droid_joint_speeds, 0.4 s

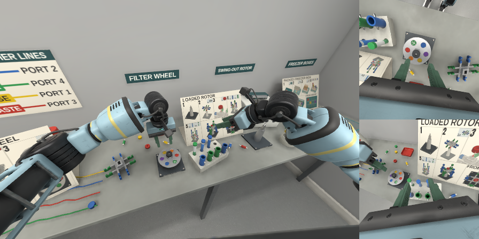R joints 60 55 -39 119 -108 70 9, 489 -213 269, 53 48 -70, 67 -74 0, 46. L joints 82 16 -70 87 -106 100 -102, 478 40 173, 2 -7 -100, -21 98 -7, 46. Torso joints 514. Base. Camera 103 -6 592, 79 -5 -61, -6 -100 0

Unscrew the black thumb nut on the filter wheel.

[0.00, 0.00, 0.00, 0.00, 0.00, 0.00, 0.00, 0.58, -0.05, -0.16, -0.17, -0.28, -0.08, -0.10, -0.38, 0.58, 0.000, 0.000, 0.000, 0.000]
